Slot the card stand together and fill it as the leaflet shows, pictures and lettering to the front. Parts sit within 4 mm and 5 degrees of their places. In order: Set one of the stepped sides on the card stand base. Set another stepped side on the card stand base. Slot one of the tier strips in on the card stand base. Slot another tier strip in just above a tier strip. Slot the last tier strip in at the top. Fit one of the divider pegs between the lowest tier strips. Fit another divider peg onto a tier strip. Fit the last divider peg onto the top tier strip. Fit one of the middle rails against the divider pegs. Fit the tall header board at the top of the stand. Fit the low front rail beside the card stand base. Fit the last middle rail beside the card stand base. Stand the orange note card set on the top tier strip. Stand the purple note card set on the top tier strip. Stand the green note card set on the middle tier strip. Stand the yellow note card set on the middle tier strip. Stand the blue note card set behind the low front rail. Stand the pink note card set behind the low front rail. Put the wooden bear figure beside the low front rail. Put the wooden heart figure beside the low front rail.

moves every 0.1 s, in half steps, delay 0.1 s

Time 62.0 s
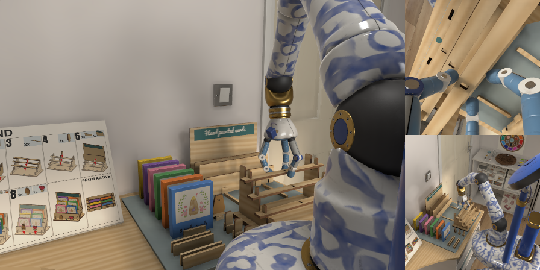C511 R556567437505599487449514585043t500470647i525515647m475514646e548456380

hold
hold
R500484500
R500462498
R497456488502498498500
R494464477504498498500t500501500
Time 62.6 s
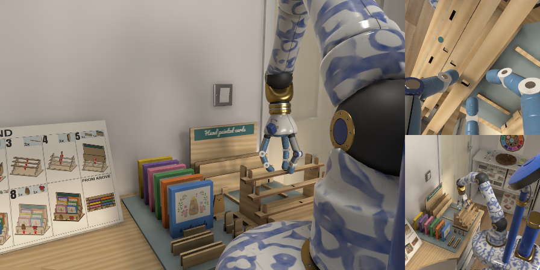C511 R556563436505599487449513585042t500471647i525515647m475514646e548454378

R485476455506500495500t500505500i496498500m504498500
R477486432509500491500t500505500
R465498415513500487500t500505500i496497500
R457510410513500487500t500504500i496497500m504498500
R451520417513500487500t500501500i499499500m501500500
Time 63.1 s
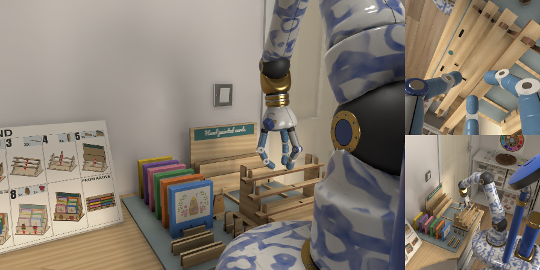C511 R551558422512599496449510586034t500476647i522513647m478512646e545444362

R444530425513500487500t500505498i494497498m506497498
R436538430512502485500t500501500i498499500m502499500
R433544437512502485500t500503499i496498499m503498499
R432548441513502487500t500507498i492495497m508495497
R434550446515502486500t500499501i501501501m499500501
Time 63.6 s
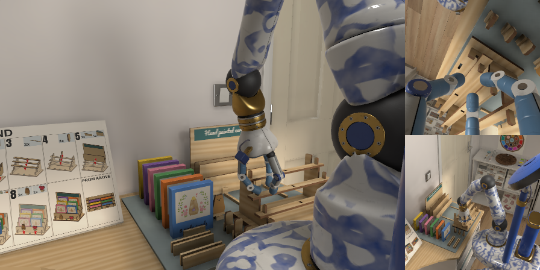C511 R535567402526596510451505587024t500480646i517510646m482510646e534440351

R441546452513502487500
R452536463509502491500
R471522477506500495500
R491508491
hold
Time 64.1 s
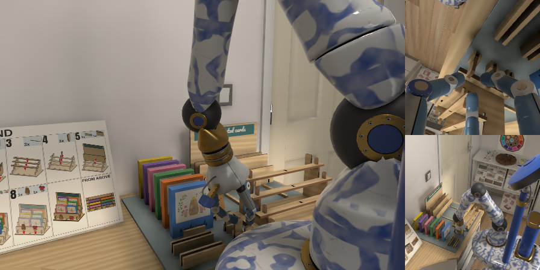C511 R522577391536591520452500588026t500479647i518511647m482510646e515446349

hold
R500502500
R504514502500502500500
R509528505
R511532507
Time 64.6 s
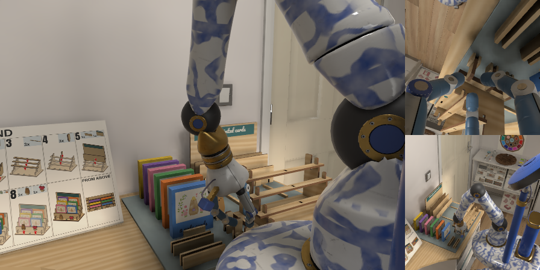C511 R522579391536591519452500588026t500479647i518511647m482510646e514447350

R511526507
R509514505
hold
hold
Rt500503500i497498500m502499500
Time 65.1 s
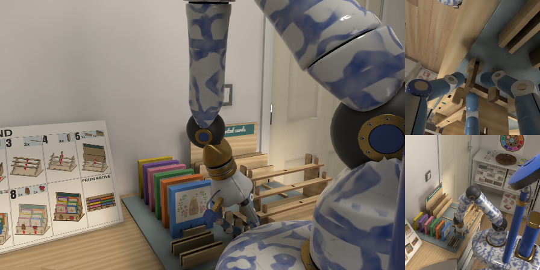C511 R524585392536591519453500588026t500479647i518511647m482510646e510451353

Rt500506500i495497500m504498500
Rm504498500
Rt500506500i495497500m504498500
Rt500506500i495497500m504498500
Rt500506500i495497500m504498500
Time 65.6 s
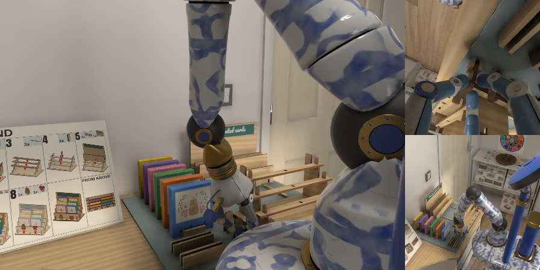C511 R524584392536591519452500588015t500486647i513508647m486508647e510451353

Rt500501500i499499500m505497500
Rt500505497i494496496m505496497
Rt500510494i489492492m509493493
Rt500514492i485490490m512492491
Ri490491493m509492494
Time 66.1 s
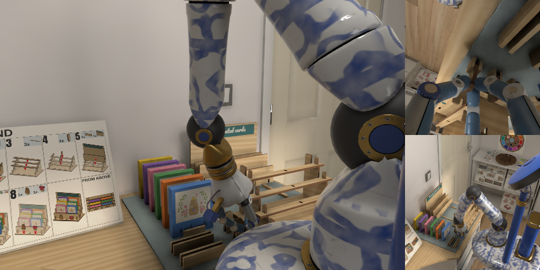C511 R524584392536591519452500588004t500489647i506506645m492506645e510451353

R500500500i492491494m507492495
Ri493491495
Ri494490495
hold
R500496500i494489494m506491495
R500476500
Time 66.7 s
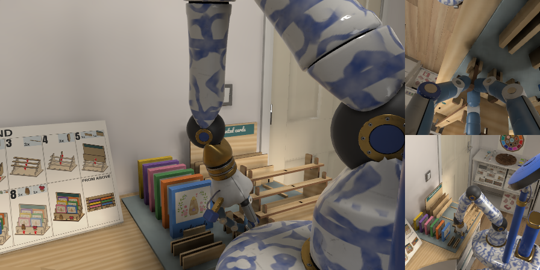C511 R524585392536591519452500588003t500489647i506506645m493506644e510451353

R502454502500498500500
R515448505498490498500
R529454509494480499500i495489495m505491496
R538462514492472497500
R542468518492466497500
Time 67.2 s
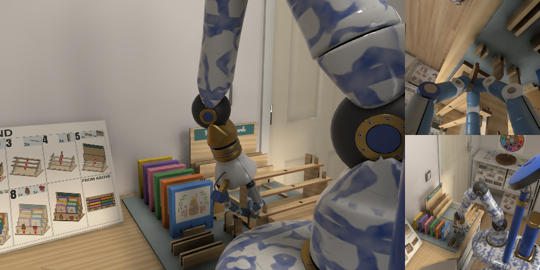C511 R527574393535592520445502584003t500488647i506505645m493505644e521444349

R540474520492464497500
R540478522494466497500t500514492i496489495m504491495
R539484526494466499500
R537488528494466499500m503491496
R535490531496466498500
